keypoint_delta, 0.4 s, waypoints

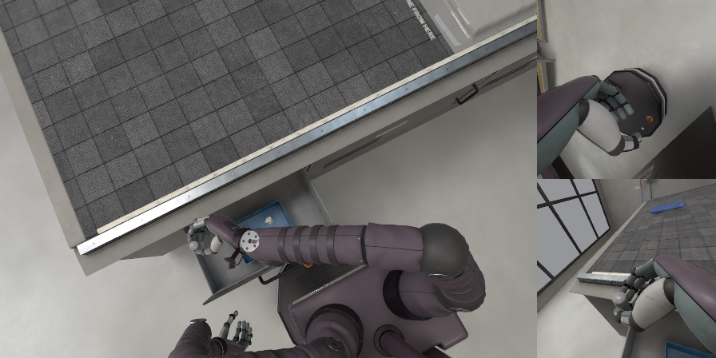R -200 965 -1, -67 64 -37, -48 1 88, 19, tips 15 25 139, 22 59 141, 4 59 140, -12 54 136, -27 57 121. L -108 1264 -255, 30 71 63, -31 -56 77, 34, tips 15 -17 139, 21 -67 141, 4 -67 141, -12 -67 136, -27 -70 121. Camera 1374, 0 98 19, 100 0 0

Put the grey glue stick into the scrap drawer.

R495653481522501482527501450t501512497i499492497m500495498r500500500l500501500 L500500500501503497499498504t500500500i500500500m500500500r500500500l500500500
